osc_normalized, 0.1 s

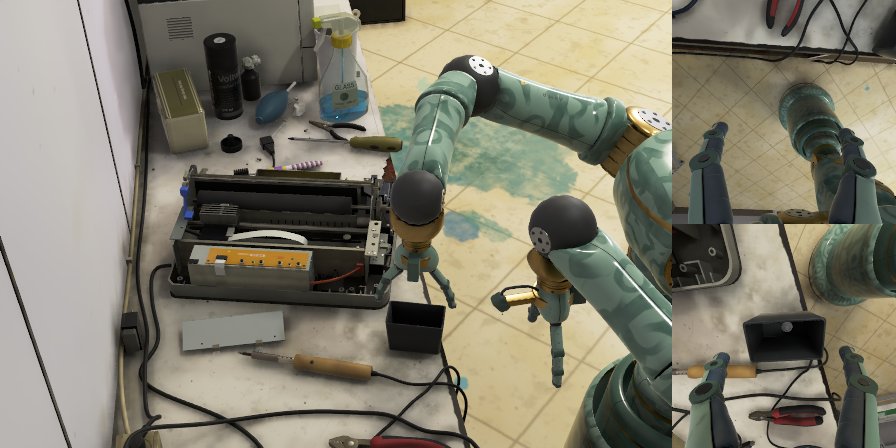R 441 20 834, 0 -1 -100, -96 28 0, 83, tips 0 -49 96, 0 49 97. L 330 212 926, 0 0 -100, 0 -100 0, 83, tips 0 50 96, 0 -49 97. Camera 616 927 1716, -6 -77 -63, -99 11 -4

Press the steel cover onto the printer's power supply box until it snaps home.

[0.070, -0.015, 0.041, -0.053, 0.012, 0.117, -0.52, 0.000, 0.015, 0.000, 0.000, 0.000, 0.000, 0.000, 0.000, 0.000, 0.000, 0.000, 0.000, -1.00, 0.000, 0.000, 0.000, 0.000, 0.000, 0.000]
